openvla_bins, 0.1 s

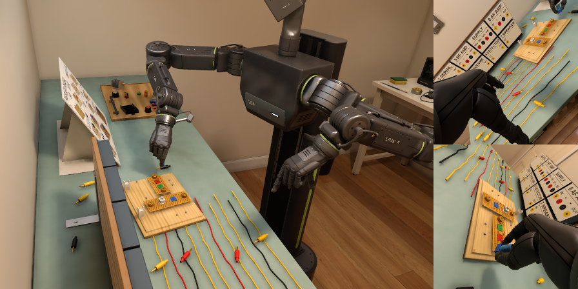R -175 55 1147, -20 89 41, 1 42 -91, 4, tips 13 28 104, 13 52 105, 6 38 52, -9 35 47, -18 35 43. L 186 104 873, -8 87 48, 97 -4 24, 60, tips 13 11 103, 13 -88 104, 5 -36 62, -9 -33 56, -18 -33 51. Base. Camera 679, 8 -87 -48

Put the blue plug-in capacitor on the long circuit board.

136 139 110 129 113 124 0 128 128 128 128 128 128 128 128 128 128 128 128 128 128 128 128 128 128 128 128 128 191 128 128 128 128 128 128 128 128 128 128 128 128 128 128 128 128 128 128
